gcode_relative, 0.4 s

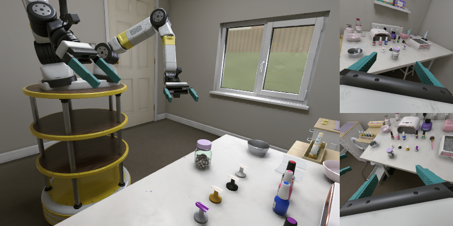R 690 -172 268, 65 40 -65, 52 -86 -1, 110. L 712 175 172, 82 -53 -24, -55 -84 -1, 110. Camera 1224 -448 337, -66 70 -28, 72 70 4

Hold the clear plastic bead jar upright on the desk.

T1 G91 G1 X37.3 Y53.3 Z-23.8 A-4.9 B7.7 C-0.1 S110.0
T2 G91 G1 X69.6 Y-42.4 Z-47.5 A1.1 B2.4 C-2.2 S110.0
